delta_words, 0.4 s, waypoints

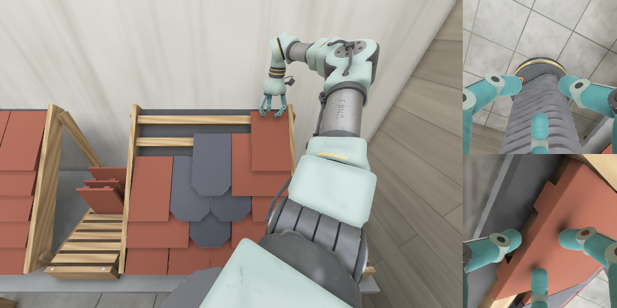R 169 299 678, -1 100 5, 0 5 -100, 42, tips 0 -28 147, 25 14 147, -26 14 147. L -515 380 -365, 0 100 0, -82 0 57, 40, tips 0 28 147, 24 -14 147, -24 -14 147. Base. Head -56 38. Camera 1548, 0 62 79, 100 0 0

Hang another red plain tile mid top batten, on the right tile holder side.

R right 13 up 26 near 22 close 1t500501500i500500500m500500500 L right 0 open 1t500500500i500500500m500500500 B500500500
